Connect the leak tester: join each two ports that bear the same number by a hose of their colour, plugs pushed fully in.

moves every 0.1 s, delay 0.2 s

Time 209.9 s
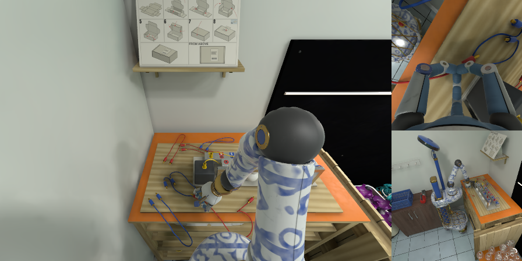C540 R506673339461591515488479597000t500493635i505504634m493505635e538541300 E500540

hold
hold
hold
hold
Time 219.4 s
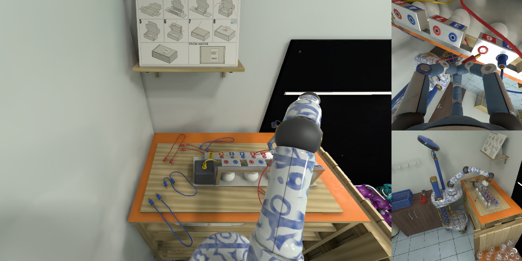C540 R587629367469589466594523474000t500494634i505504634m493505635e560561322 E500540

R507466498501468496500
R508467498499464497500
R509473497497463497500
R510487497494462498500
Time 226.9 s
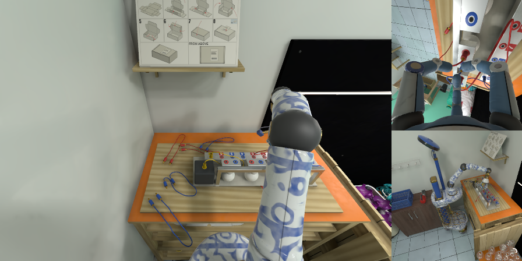C540 R593625369521593470534522591020t500482633i516509633m485509632e551551313 E500540

R486495478493461506500
R485499477493461506500
R485503477492461505500
R485504478491462504500
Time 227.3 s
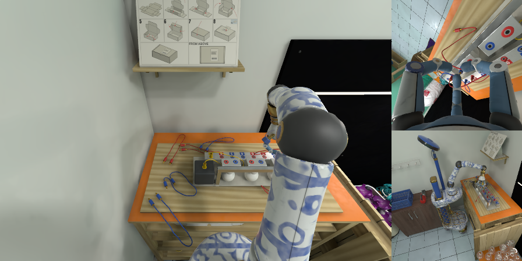C540 R587622360528593477477530592020t500482633i516509633m485509632e547541299 E500540

R484506478491461503500
R485510477490462503500
R485521477489463502500
R486531480490465502500
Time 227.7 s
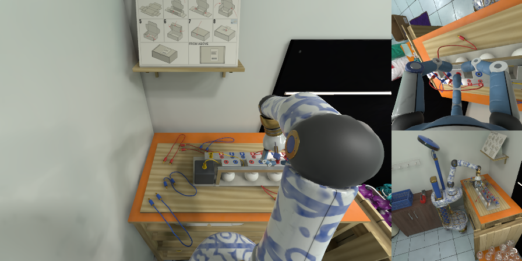C540 R580625350536592483429539559020t500482633i516509633m485509632e544536287 E500540

R490529486493476501500
R494521491496487501500
R497511496498494501500
R500503499
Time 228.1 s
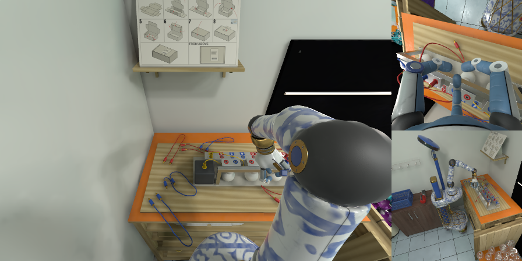C540 R576637344540591488412542524020t500482633i516509633m485509632e542535284 E500540

hold
hold
hold
R500500500
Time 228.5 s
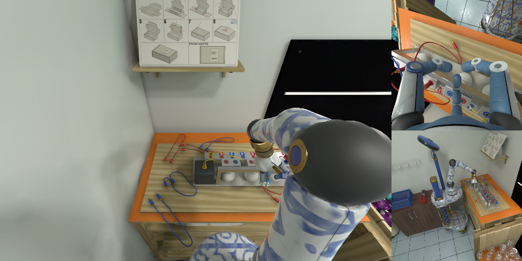C540 R576637343540591488412542522020t500482633i516509633m485509632e542535284 E500540

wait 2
R500495500t500494500i505503500m495503500
R501489500501501500500t500493500i506504500m493503500
R506479499504507502500
R512472498507515505500
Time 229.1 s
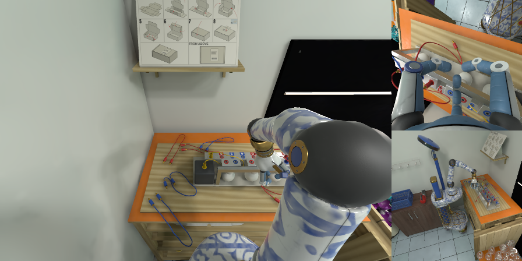C540 R576635344540591488412542523028t500477633i519511633m481511632e542535282 E500540

R519482497511524509500
R525499496514532512500
R528509496514536514500
R528514496512536514500
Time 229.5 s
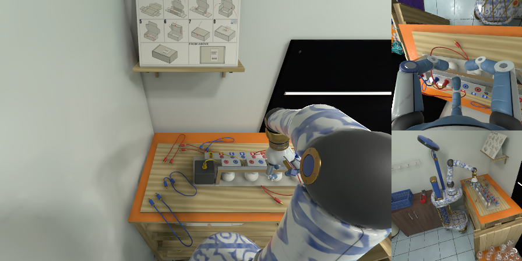C540 R583629342524597492422525558034t500475632i522513633m478512632e544534278 E500540

R525526496509533513500
R521540496506528512500
R514552498504518508500
R507559499502509504500
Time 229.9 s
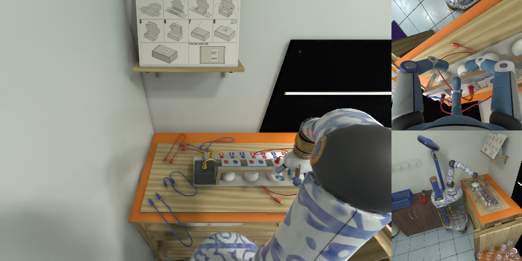C540 R593640341501600499457502590034t500475633i522513633m478512632e552536285 E500540

R503561499501504501500
R502559499500502500500
R501550499500501500500
R499539500501500500500
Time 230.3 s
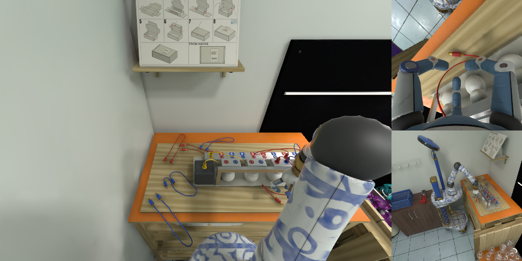C540 R596666341497600500467499594034t500475633i522513633m478512632e561544299 E500540

R499525500
R500513500
R499506500
hold
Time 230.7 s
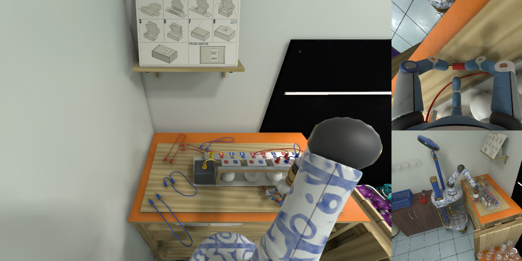C540 R596679341497600501467498595034t500475633i522513633m478512632e567549305 E500540

R500499500500500500500
hold
hold
R500500500
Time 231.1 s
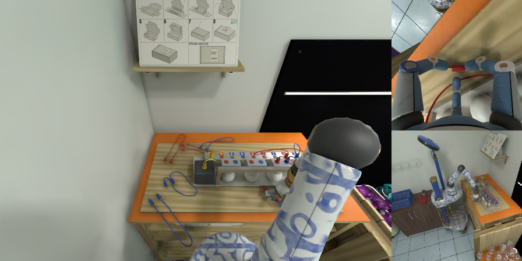C540 R596679341497600501467498595034t500475633i522513633m478512632e567549305 E500540

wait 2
R499501500
R497502500
R496503500
R497504500500499501500
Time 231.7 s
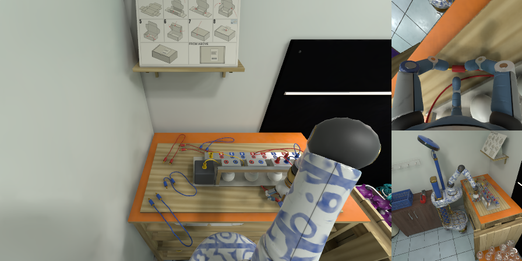C540 R595679341497600501467498595034t500475633i522513633m478512632e567550305 E500540

R499505500
R500505500500500500500
R500504500
R500503500
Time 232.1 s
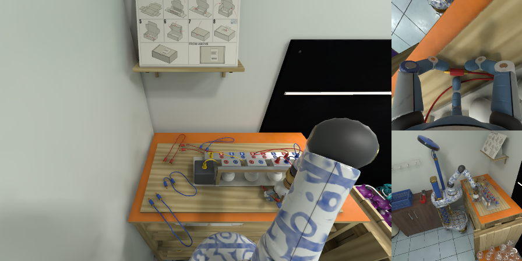C540 R594681341496600501467498594034t500475633i522513633m478512632e568551306 E500540

R500503500
R500503500
R500500500
hold
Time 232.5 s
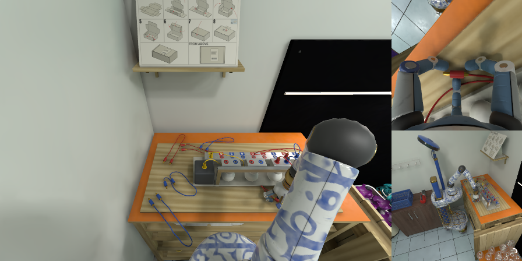C540 R594683341497600501467498594034t500475632i522513633m478512632e568551307 E500540

hold
hold
hold
Rt500500501
Rt500501501i499500500
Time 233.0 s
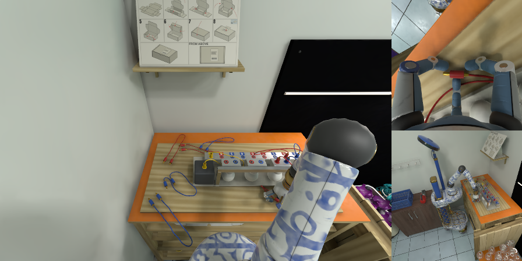C540 R594682341497600501467498594034t500475633i521513633m478512632e568551307 E500540

Rt500501500
Rt500503499i496498498m503499499
Rt500505497i494496496m506497497
Rt500507497i492495495m509495496
Ri493496496m507496496
Rt500504499i495497498m505497498
Rt500504499m505498498
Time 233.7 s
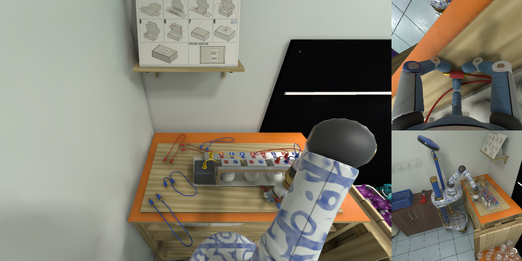C540 R594683341496600501467498594020t500481630i515509629m484509629e568551307 E500540

R500501500i496498500m505498499
Rt500501501i498500501m503499500
R500502500t500499501i499501501m501500500
Rt500501500i496499498m504497498
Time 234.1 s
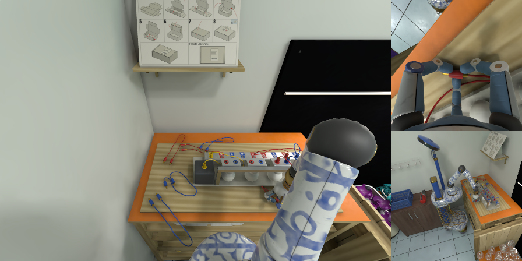C540 R594683341497600501467498594018t500484630i515508630m485509630e568551307 E500540

Rt500502499i494498496m506496496
Rt500504499i492497496m508495496
Rt500504499
R500499500i493499497
